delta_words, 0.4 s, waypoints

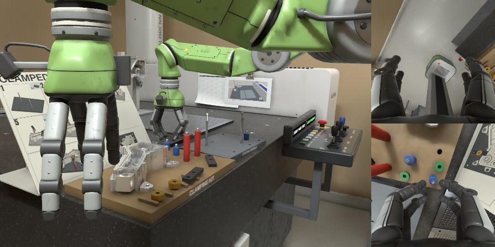R -48 242 987, 0 100 0, -96 0 29, 25, tips 18 -21 146, 18 20 147, -18 20 147, -18 -20 147. L -108 133 344, 0 100 0, -9 0 100, 126, tips 18 74 147, 18 -74 147, -18 -74 147, -18 74 147. Base. Camera 1157, 0 20 98, 100 -2 0

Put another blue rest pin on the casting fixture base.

R down 18 tipnear 1 close 15t500509500i500494500m500493500r500506500 L right 0 B500500500
